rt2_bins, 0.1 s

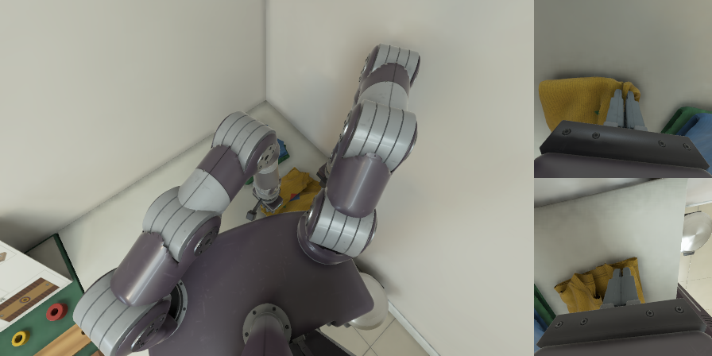R 242 -355 46, 0 0 -100, -95 -31 0, 4. L 263 -133 33, 1 -1 -100, 92 40 0, 8. Base. Camera -1 -26 873, 40 -16 -90, -37 -93 0

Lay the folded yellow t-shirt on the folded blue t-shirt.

0 125 127 127 128 128 128 238 128 128 128 128 128 128 235 128 128 128
